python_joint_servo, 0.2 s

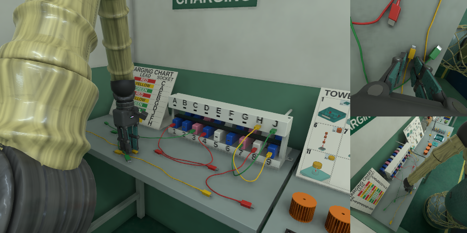R joints 147 -14 24 116 -10 -32 136, 590 38 21, -2 -7 -100, -99 17 1, 22. Torso joints 501. Base. Camera -48 -472 435, 84 42 -34, 46 -89 2
arm.servo_j([2.574, -0.240, 0.427, 2.025, -0.176, -0.566, 2.376])
arm.gripper.move(0.022)
torso.move(0.501)
base.move(0.000, 0.000, 0.000)

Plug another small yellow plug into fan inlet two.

arm.servo_j([2.564, -0.230, 0.433, 2.024, -0.208, -0.563, 2.404])
torso.move(0.500)
